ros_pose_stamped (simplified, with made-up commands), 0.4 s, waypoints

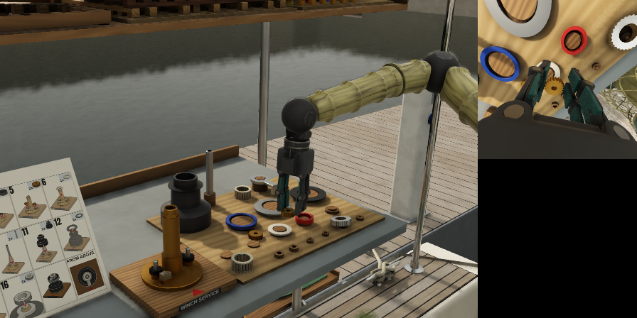R 665 -175 86, 0 8 -100, -100 4 0, 35. Camera 210 1055 684, 42 -84 -34, -89 -45 1
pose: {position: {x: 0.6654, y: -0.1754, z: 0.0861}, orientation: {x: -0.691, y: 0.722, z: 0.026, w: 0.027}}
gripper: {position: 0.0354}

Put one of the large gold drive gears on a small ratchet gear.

pose: {position: {x: 0.7229, y: -0.0310, z: 0.1059}, orientation: {x: -0.623, y: 0.781, z: 0.023, w: 0.037}}
gripper: {position: 0.0315}
